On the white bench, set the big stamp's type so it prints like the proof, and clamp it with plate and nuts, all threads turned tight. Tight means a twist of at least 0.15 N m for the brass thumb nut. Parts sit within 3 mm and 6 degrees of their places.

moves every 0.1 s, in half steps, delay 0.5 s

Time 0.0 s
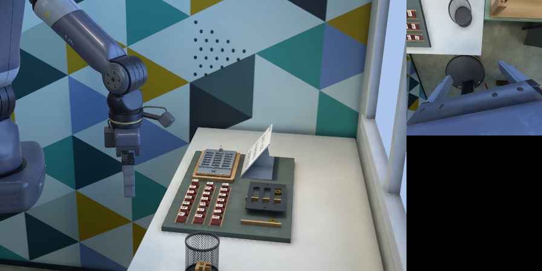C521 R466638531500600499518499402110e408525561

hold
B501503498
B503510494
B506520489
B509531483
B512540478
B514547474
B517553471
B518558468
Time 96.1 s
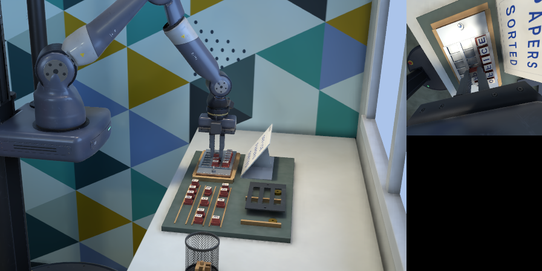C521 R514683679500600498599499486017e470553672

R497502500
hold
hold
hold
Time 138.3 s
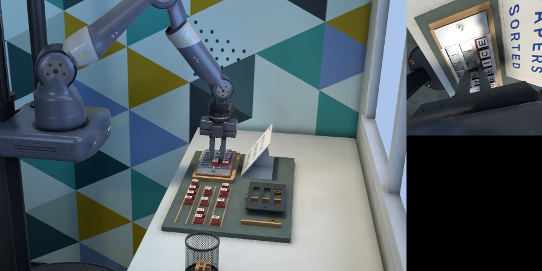C521 R514686679498600499599502487021e471556672

R483480394500502500500
R480496380500504500500
R480500377
R483498377499502499500
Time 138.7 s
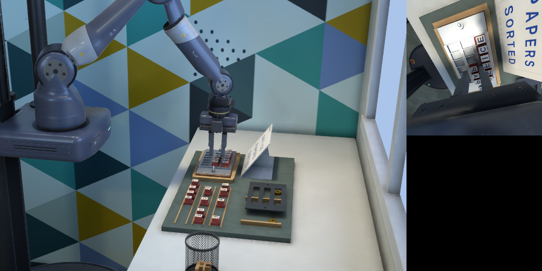C521 R514680677499600499599501487026e469552671

R480500377499504499500
R482500379
R482498376500504500500
R480500377
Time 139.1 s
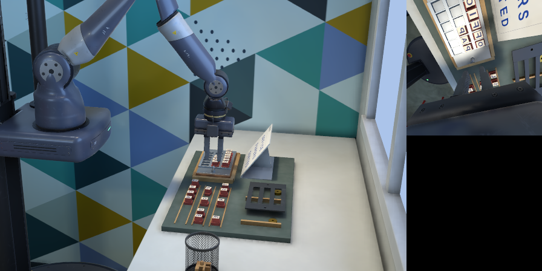C521 R510677653499600500599501484026e466547658

R482500379499502499500
R483508386499504499500
R486520400
R489530425
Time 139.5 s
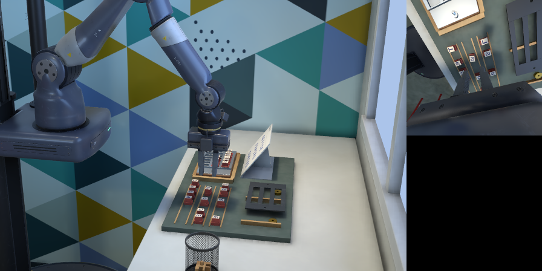C521 R507677626499600500598501482026e464547642

R492532459499502499500
R496530484
R499522499
R500512500
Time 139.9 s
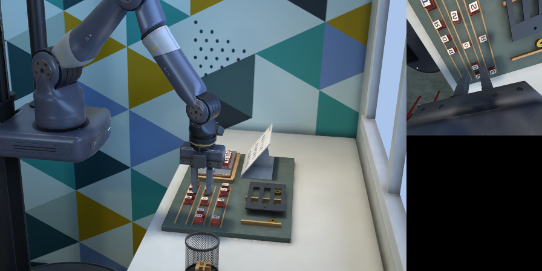C521 R503678600500600500598500479026e460550626

R499506501500500500500
R499504501
hold
R500500500
